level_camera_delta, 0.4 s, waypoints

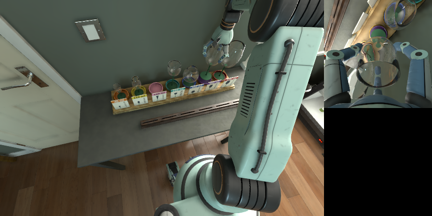R 287 493 586, 1 100 -2, -40 2 92, 78, tips 0 -46 147, 42 23 147, -41 23 147. Base. Head -14 62. Camera 717, 0 88 47, 100 0 0

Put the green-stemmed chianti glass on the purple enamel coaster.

R500517499500500500485t500513498i485489497m515491497 B500500500 E501500
